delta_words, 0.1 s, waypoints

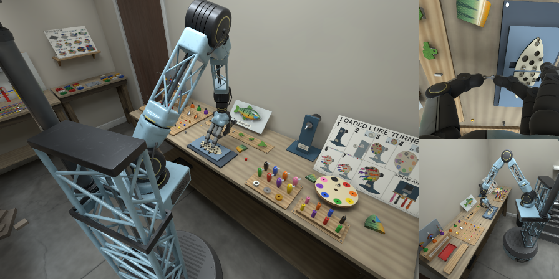R 48 714 1006, 0 100 0, -71 0 -71, 19, tips 0 -23 158, 30 111 168, 0 19 160, -30 111 168. Base. Camera 773, -3 59 81, 100 4 0

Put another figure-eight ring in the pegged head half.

R left 16 up 1 near 34 ccw 1 close 15t500501499i500500500m500498499r500501499 B500500500
